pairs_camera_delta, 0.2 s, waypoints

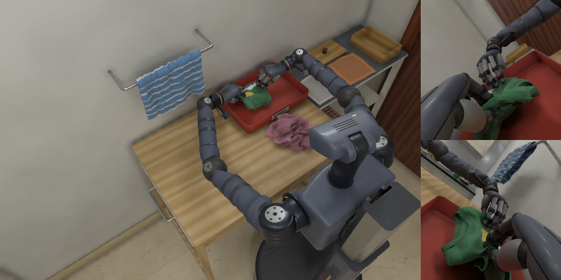R 251 -249 1628, -46 69 56, -79 -2 -61, 0, tips 12 49 120, 22 57 125, 3 62 127, -13 54 122, -28 55 109. L 143 -195 1597, 50 15 85, -57 80 19, 0, tips 16 -45 122, 20 -60 126, 4 -58 125, -13 -52 122, -28 -53 109. Base. Camera 2099, -8 -58 -81

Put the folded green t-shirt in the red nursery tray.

R: position x=+0 y=+4 z=+6 thumb thumb_x=+9 thumb_y=+30 thumb_z=-19 index index_x=-3 index_y=-22 index_z=-11 middle middle_x=+1 middle_y=-16 middle_z=-8 ring ring_x=+1 ring_y=-1 ring_z=+0 little little_x=+0 little_y=+0 little_z=+0 | L: position x=-1 y=+3 z=+5 thumb thumb_x=+5 thumb_y=-34 thumb_z=-21 index index_x=-1 index_y=+27 index_z=-12 middle middle_x=+1 middle_y=+12 middle_z=-6 ring ring_x=+0 ring_y=+0 ring_z=+0 little little_x=+0 little_y=+0 little_z=+0 | base forward=+0 left=+0 turn_left=+0.0
